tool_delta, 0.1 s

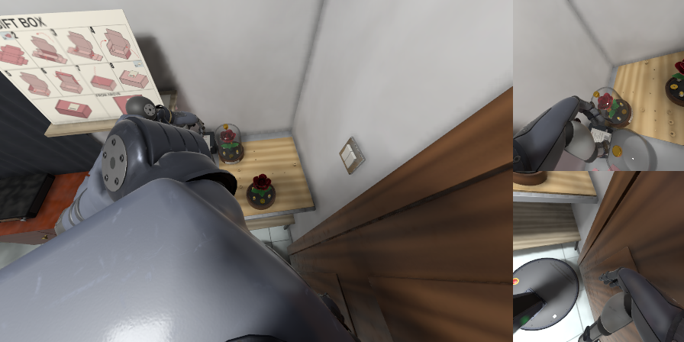R 184 731 -128, -34 90 -27, 60 43 68, 96, tips 15 -12 123, 21 106 124, 4 106 125, -13 107 122, -28 104 102. L -246 530 461, 0 100 0, -65 0 -76, 34, tips 15 -22 125, 24 -72 125, 7 -71 126, -10 -40 66, -21 -39 60. Base. Head 51 60. Camera 1624, 0 87 50, 100 0 0

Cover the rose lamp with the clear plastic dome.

R500500500 L482522528499501494499t500500500i500500500m500500500r500500500l500500500 B500500500 E499500
